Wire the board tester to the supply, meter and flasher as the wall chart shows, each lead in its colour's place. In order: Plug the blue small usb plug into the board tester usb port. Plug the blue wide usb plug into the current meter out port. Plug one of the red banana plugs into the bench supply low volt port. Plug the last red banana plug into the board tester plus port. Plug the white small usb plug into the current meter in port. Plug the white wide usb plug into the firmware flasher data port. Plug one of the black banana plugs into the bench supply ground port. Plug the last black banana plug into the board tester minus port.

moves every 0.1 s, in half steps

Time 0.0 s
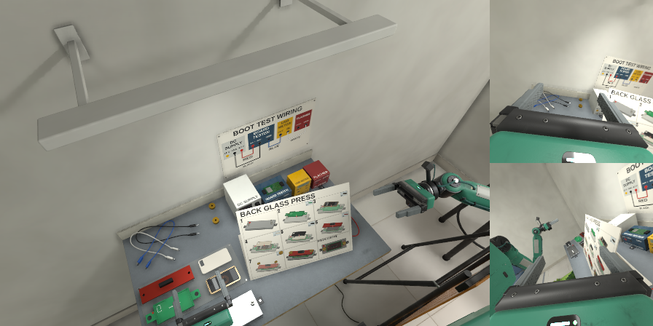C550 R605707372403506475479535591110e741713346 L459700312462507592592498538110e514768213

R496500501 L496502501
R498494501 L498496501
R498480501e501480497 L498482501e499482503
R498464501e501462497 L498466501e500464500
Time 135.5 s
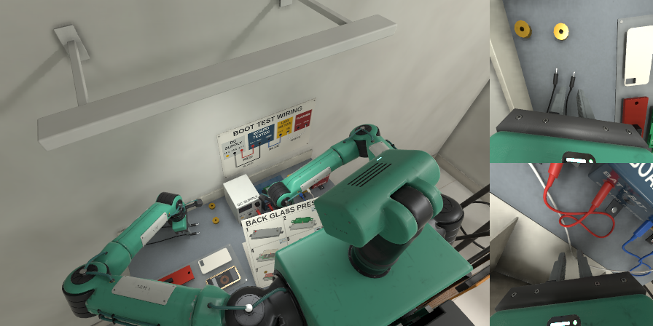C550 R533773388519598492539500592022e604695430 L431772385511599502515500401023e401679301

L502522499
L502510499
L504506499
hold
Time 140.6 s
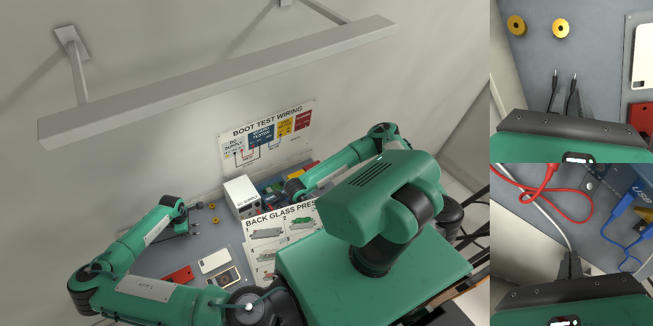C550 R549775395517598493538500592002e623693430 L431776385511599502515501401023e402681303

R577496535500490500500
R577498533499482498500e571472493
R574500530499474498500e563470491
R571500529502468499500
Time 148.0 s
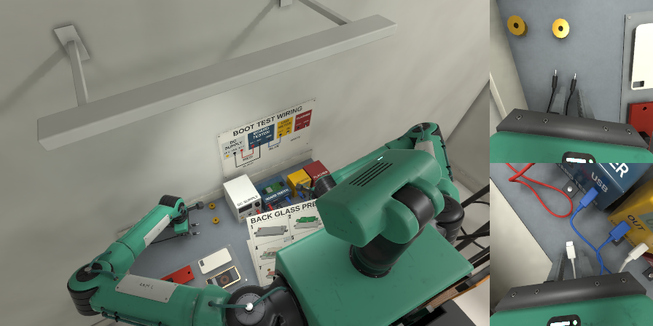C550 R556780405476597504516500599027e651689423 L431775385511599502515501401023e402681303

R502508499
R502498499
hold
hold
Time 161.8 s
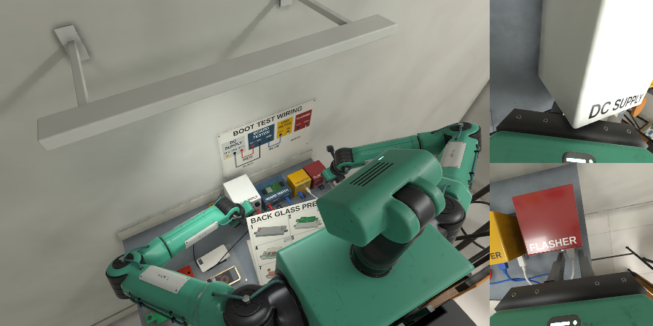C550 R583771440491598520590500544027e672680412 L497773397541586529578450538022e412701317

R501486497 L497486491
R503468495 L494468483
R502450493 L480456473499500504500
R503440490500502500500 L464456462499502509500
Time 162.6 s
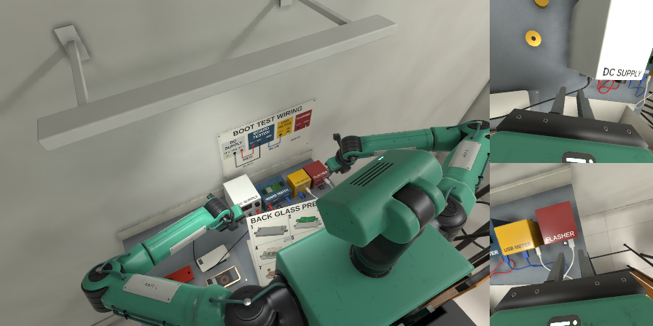C550 R584749438491597523593500537027e679673408 L481761384524594525589468534022e404689306

R503440495503510501500e505480496 L402496472492514545500
R503458495 L392502488493512542500
R501474497 L382508508496510531500
R501486497 L377514523498506520500e494482481
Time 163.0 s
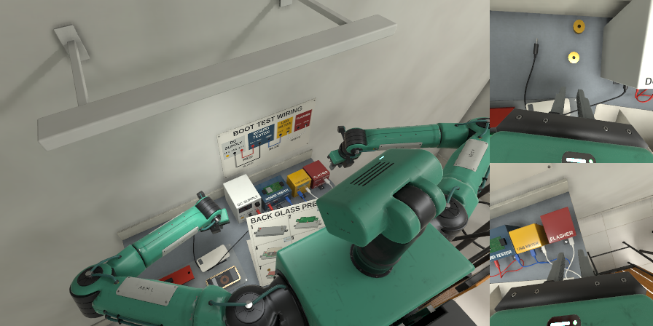C550 R585739437491596525595500533027e680670407 L459761382499598520596496526022e402683301

R499492498 L381520530e494486481
L391526533501500504500
L419536528
R501498497500502500500 L451546519
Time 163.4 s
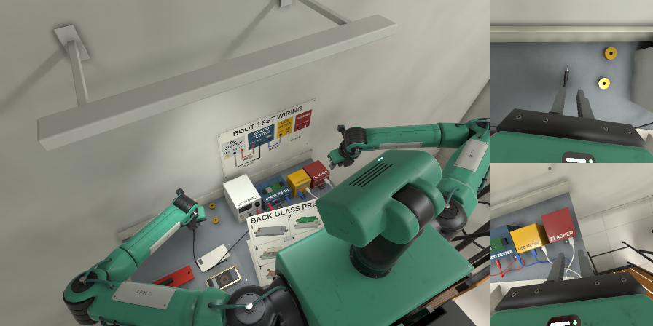C550 R585738437491597525594500533027e680670406 L436767389495598520597499525022e401682298

R501498497 L480542509
L494528502
L500514500
L502508499
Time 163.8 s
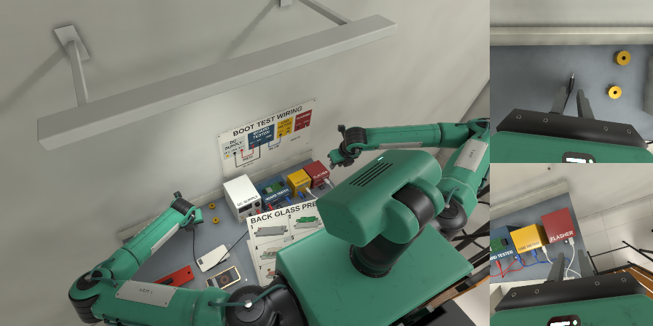C550 R585738437491597525595500532027e680670407 L434774390495598520597500525022e402685300

L502504499
L501502497
hold
hold
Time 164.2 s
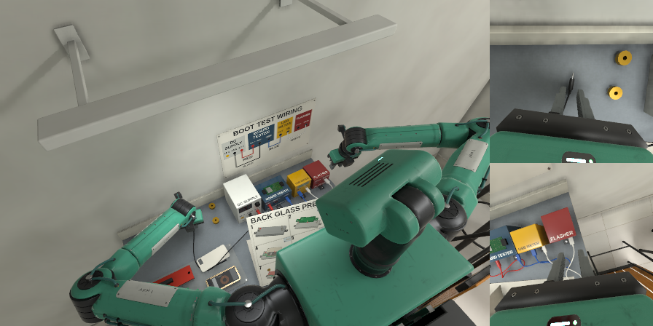C550 R585738437491597525595500532027e680670407 L434775390495598521597500525022e402686300

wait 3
L499500498
hold
hold
L499498498
hold
hold
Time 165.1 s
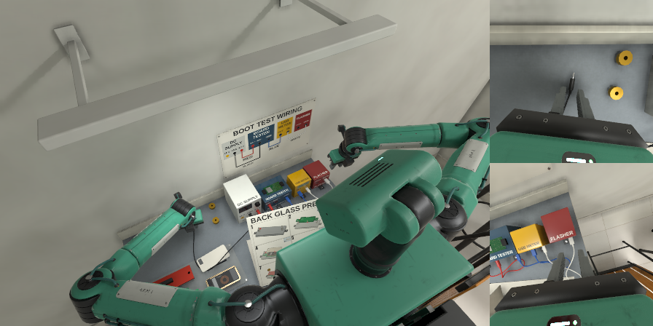C550 R585738437491597525595500532027e680670407 L433775390495598520597500525022e402686300

L500502500
L500506500
L500506500
L500506500
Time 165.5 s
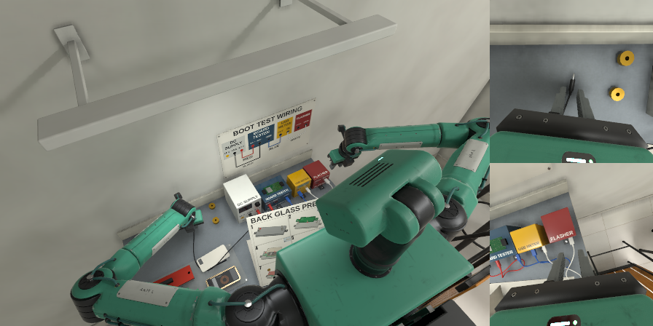C550 R585738437491597525595500532027e680670407 L433777390495598520597500525022e402686300

L500506500
L500506500
L499506503
L499508503
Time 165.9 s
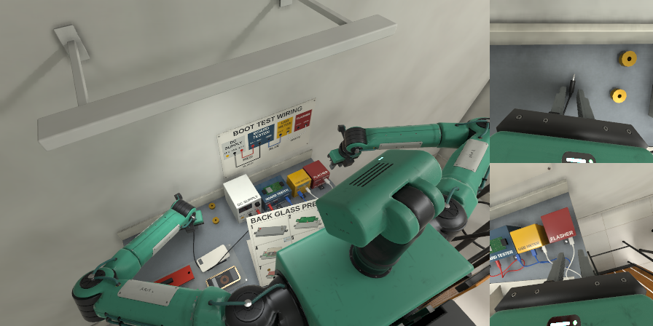C550 R585738437491597525595500532027e680670407 L433778391495598520597500525022e402687301

L501510502
L502510499
L501508497
L501508496
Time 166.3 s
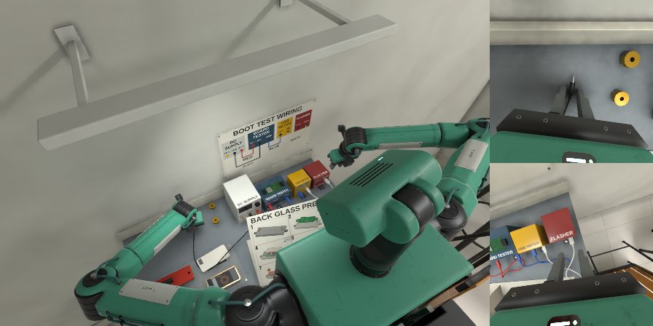C550 R585738437491597525595500532027e680670407 L433780391495598520597500525022e403688302

L501508496
L501508496
L499498498
hold
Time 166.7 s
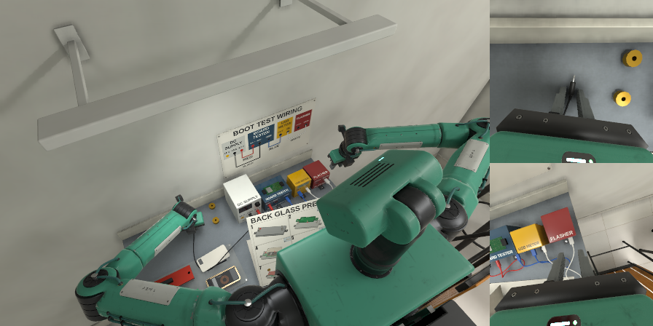C550 R585738437491597525595500532027e680670407 L433781391495598521597500525022e403689302

hold
hold
hold
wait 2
L502498499500500500478
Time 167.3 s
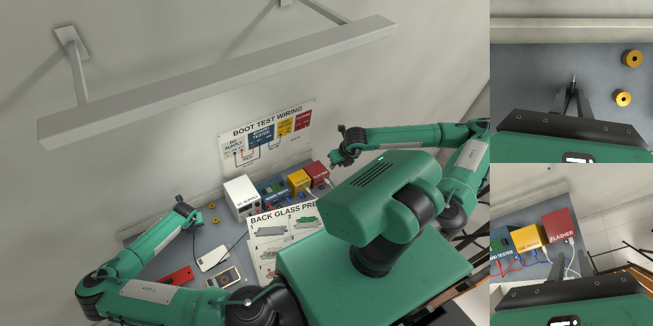C550 R585738437491597525595500532027e680670407 L433781391495598520597500525022e403689301

hold
hold
L499496498
hold
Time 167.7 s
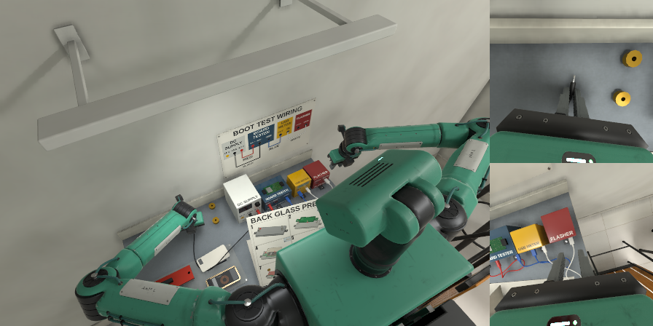C550 R585738437491597525595500532027e680670407 L433781391495598520597500525009e403689302

hold
hold
L497486491
L494472481
L490458470
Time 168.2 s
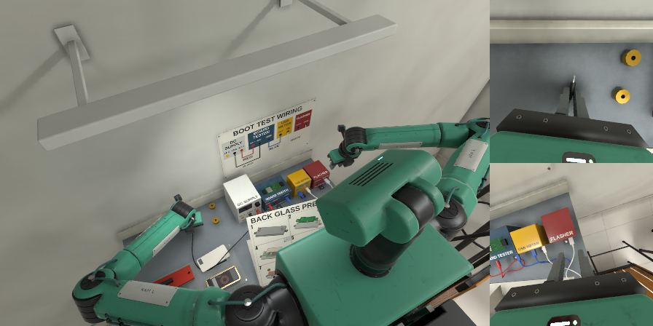C550 R585738437491597525595500532027e680670407 L432778389495598520597500525009e402687299

L487452462501502497500
L483450455501500496500
L481452450498498494500
L481456443496498493500
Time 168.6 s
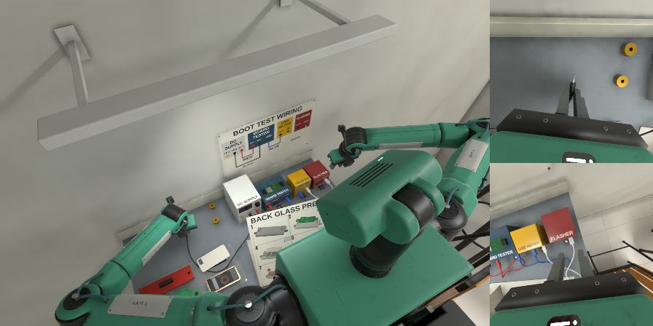C550 R585738437491597525595500532027e680670406 L429768381497598521597497525009e400682287

L483460438493498492500
L486468433493496492500
L487474431490496491500
L493478429490496489500
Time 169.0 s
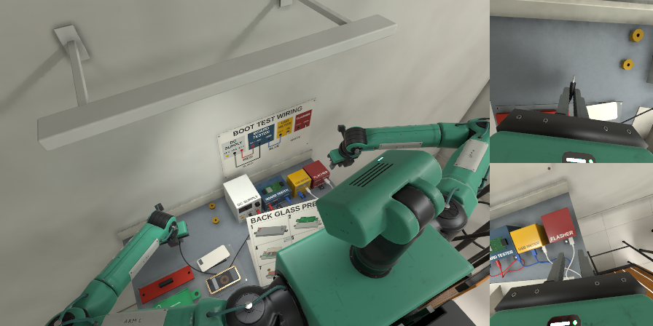C550 R585738437491597525595500532027e680670407 L425762367503599516596493528009e399678274

L499482429490496489500
L507488428488496489500
L511492427488496489500
L520494428488496489500
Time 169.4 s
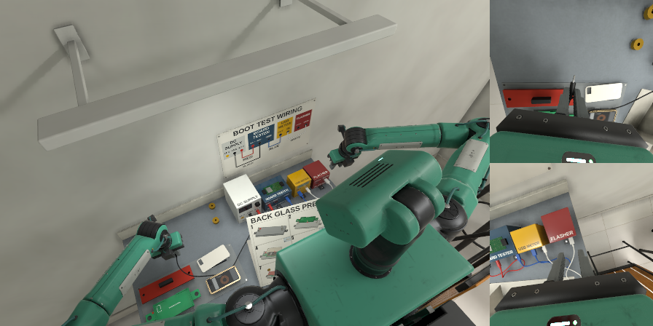C550 R585738437491597525595500532027e680670407 L426759352510599508594488532009e400675261

L527498430488494489500
L533500434486494490500
L538500437486496490500
L545500438486496490500
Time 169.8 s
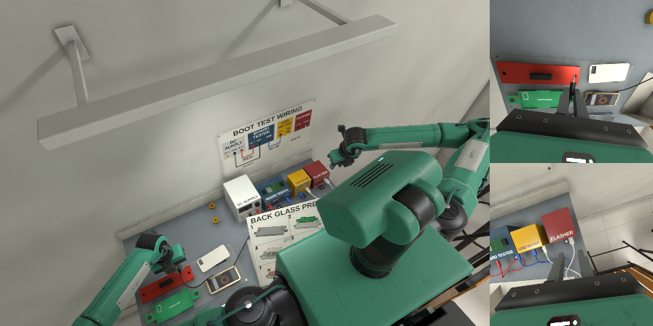C550 R585738437491597525595500532027e680670407 L432759338517598499592484536009e402673253

L548502443485496492500
L552500448484498495500
L553500452482498496500
L554498459482498496500
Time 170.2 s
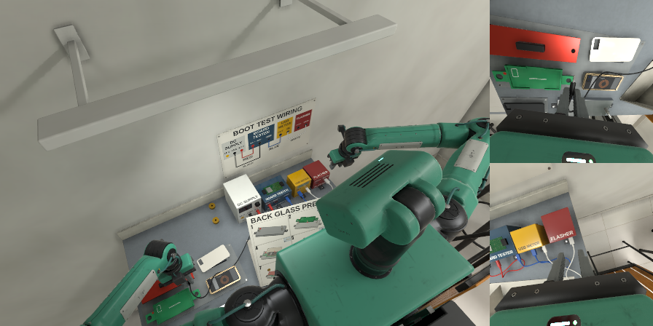C550 R585738437491597525595500532027e680670407 L442759327522597488590485540009e403673251

L550496466484498495500e494500519
L543496473486498496500
L535496480489498498500
L526498485491500499500
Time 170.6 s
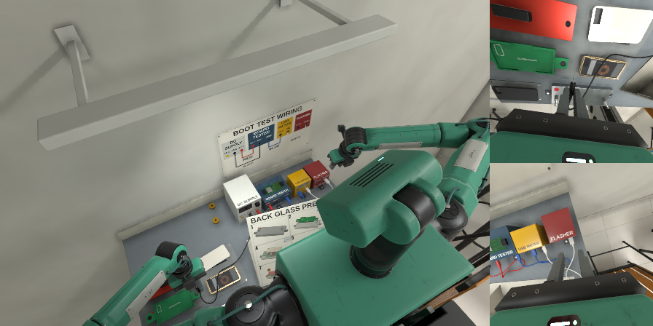C550 R585738437491597525595500532027e680670407 L451758321524595479589487543009e402674254

L518498490494500500500
L510498492
hold
hold
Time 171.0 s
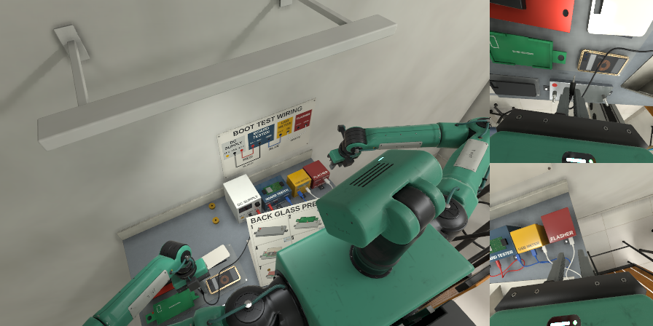C550 R585738437491597525595500532027e680670407 L454758320524594476589488544009e402674255

hold
L499484504501502497500
L501466508501504497500
L502446512501506497500
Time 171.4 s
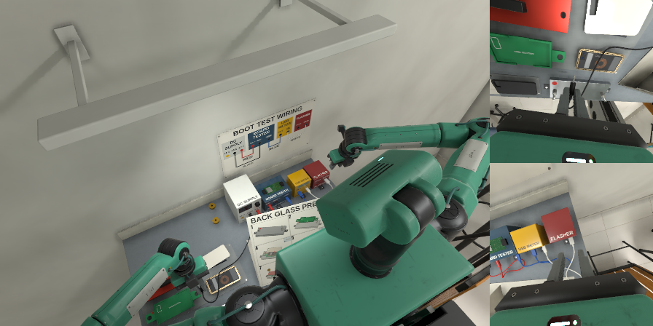C550 R585738437491597525595500532027e680670407 L454754321525594476590487542009e402674254

L501434515499508498500
L501420521501510496500
L502412525501512496500
L500406530503512497500
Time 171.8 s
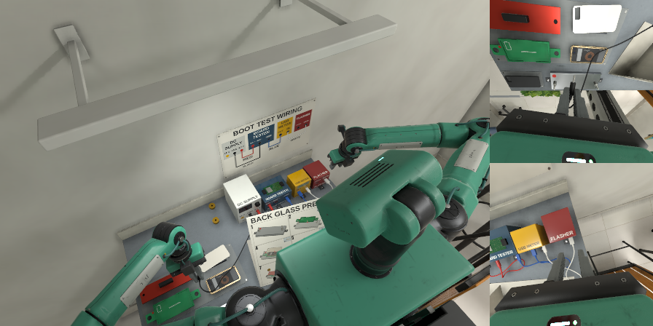C550 R585738437491597525595500532027e680670407 L454737326525593475592484535009e401671256

L498404537505514496500
L498404545507514496500e489480542
L499406553509516497500e490478552
Re499500503 L500410563514518497500e490476558
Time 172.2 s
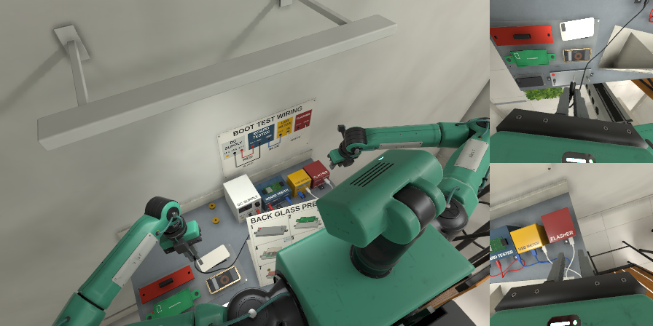C550 R585738437491597525595500532027e680670407 L453717336525594478595480524009e400668263

L505416572518518498500
L511424583523520501500
L520432590528522501500
L530446593530522502500
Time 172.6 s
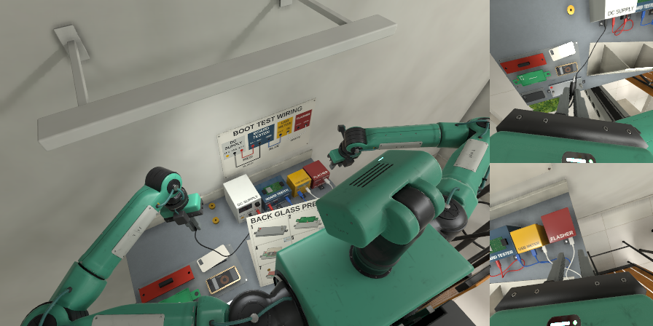C550 R585738437491597525595500532027e680670407 L456702355523597491597478505009e398663277

L538462595533522504500
L550482593532520506500
L561498587529518509500e509488588
L569516580525512511500e514490592
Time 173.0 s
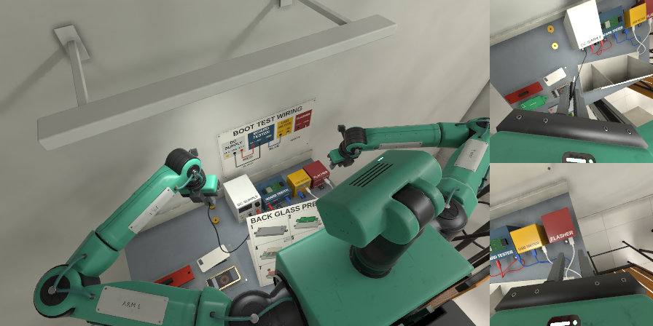C550 R585738437492597525595500532027e680670407 L467699374517598509598484487009e400660295

L578528573520508510500
L583542565516502509500
L585550558511496509500
L582556548507490508500
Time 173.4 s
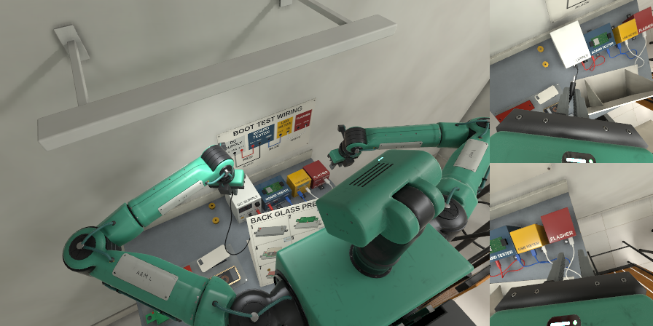C550 R585738437491597525595500532027e680670407 L484708388510598518599492486009e405661317

L582560542504486507500
L580564536502480506500e553518600
L579568532499476504500e558522596
L575568529497474503500e562530591
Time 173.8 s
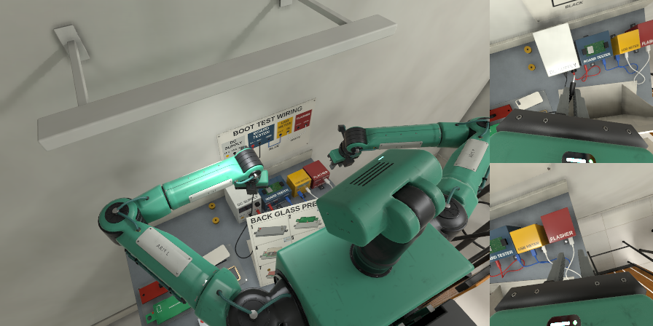C550 R585738437491597525595500532027e680670407 L501722396503598519600497500009e416664338

L572570526496474501500e562534583
L567570522496474501500
L563570519498472501500
L560572514499472503500
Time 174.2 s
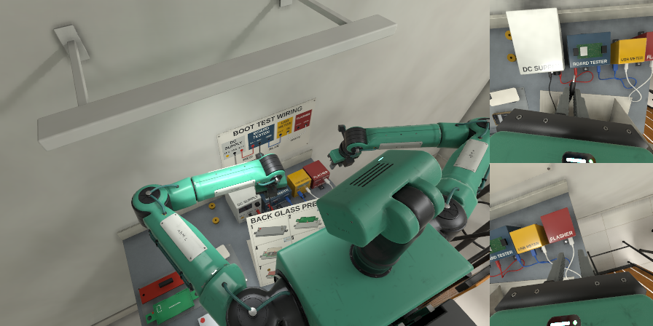C550 R585738437491597525595500532027e680670407 L516737401498599516598498520009e430672353

L556574510501474502500
L551574508503476501500
L544576504503478501500
L536574500505482503500
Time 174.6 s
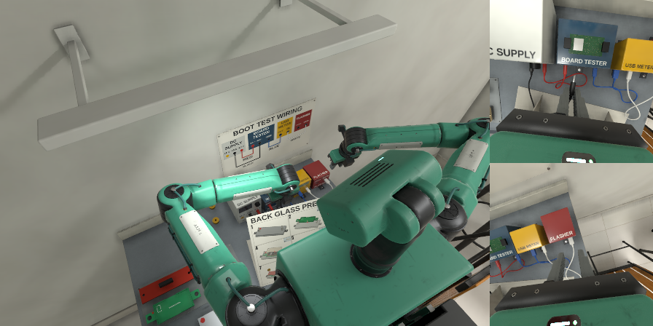C550 R585738437491597525595500532027e680670407 L526754403494598516593500537009e442683362

L528570501505486503500
L518562504504490501500
L509556508503492501500
L503546509e516522503
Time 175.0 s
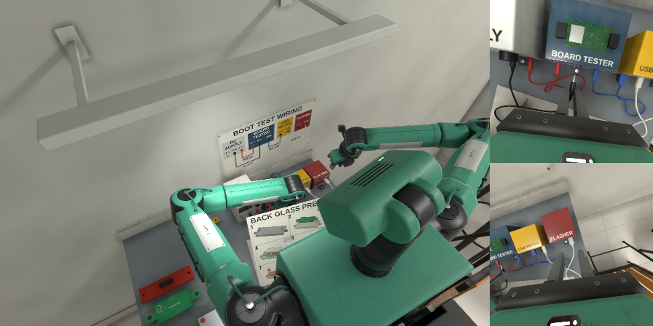C550 R585738437491597525595500532027e680670407 L530767404491598518590500543009e448692364

L497536510502498499500e511514501
L496522508
L497514503
L498506501
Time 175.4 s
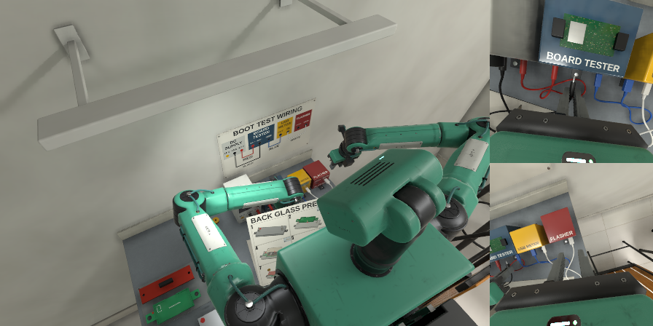C550 R585738437491597525595500532027e680670407 L529772406491598519590500544009e450694364

L498502501
hold
L499500498
hold
hold
L499498498
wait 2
L497498499
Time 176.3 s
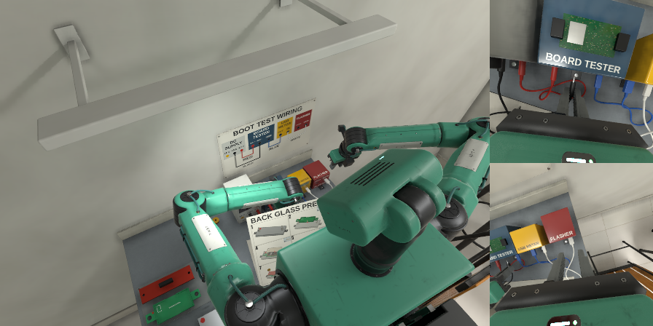C550 R585738437491597525595500532027e680670407 L529772406491598519590500544009e450695364

L494498500
L490498501
L491498505
L494498508501500502500
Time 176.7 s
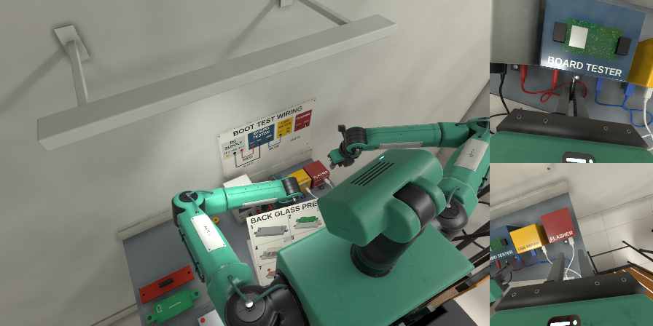C550 R585738437491597525595500532027e680670407 L528772407491598519590500544009e449694363

L494498508
L494498508
L494498508
L493498511
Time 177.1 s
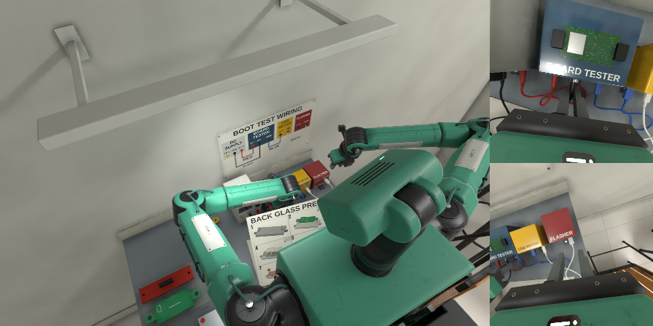C550 R585738437491597525595500532027e680670407 L527773409491598518590501544009e449694364

L491498511
L492498513
L490498514
L489498517502500499500
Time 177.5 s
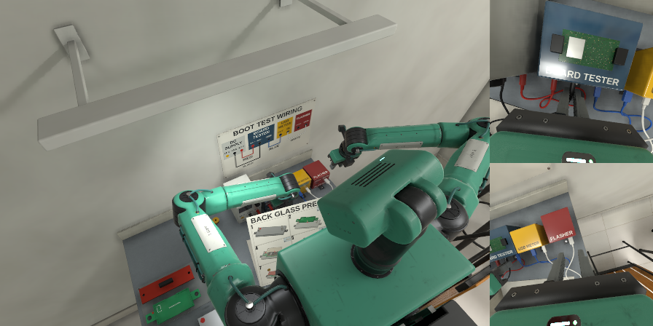C550 R585738437491597525595500532027e680670407 L526773410491598517590501544009e449694364

L487498519
L487498519503500501500
L488498521503500501500
L499500498500500500500
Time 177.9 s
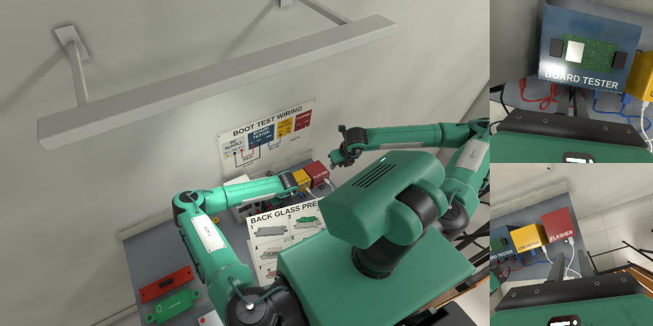C550 R585738437491597525595500532027e680670407 L526772411492598516590501543009e449694363

hold
hold
hold
hold
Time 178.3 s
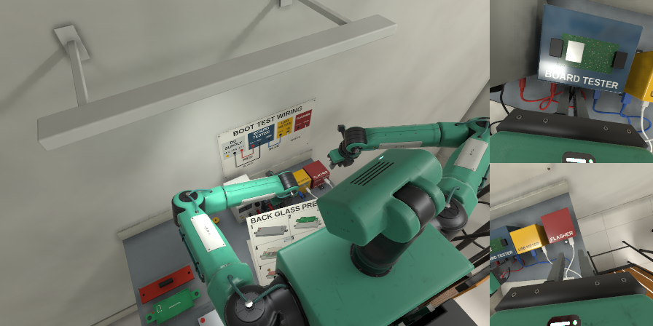C550 R585739437491597524595500532027e680670407 L526773411492598516590500543009e449694363

hold
L499498498
hold
L501498496
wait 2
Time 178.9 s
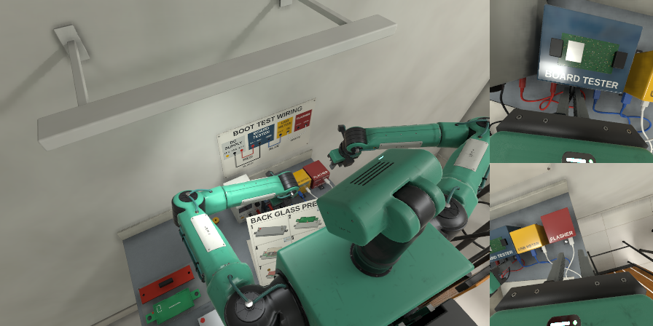C550 R585738437491597525595500532027e680670407 L526773411492598517590500543009e449694363

L501498496500500500513
hold
hold
hold
L499490498
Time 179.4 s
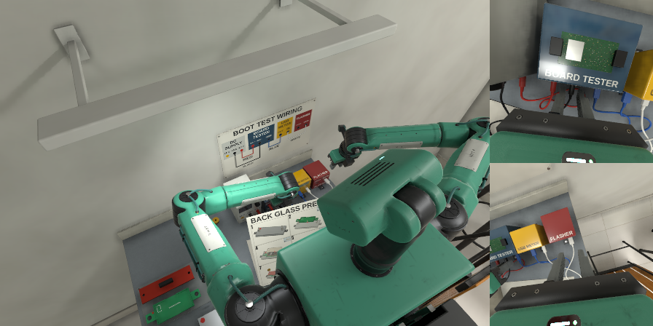C550 R585738437491597525595500532027e680670407 L526772411492598516590501543022e449694363

L501474496
L500454494502502499500
L499440492502504499500
L497428491502510499500
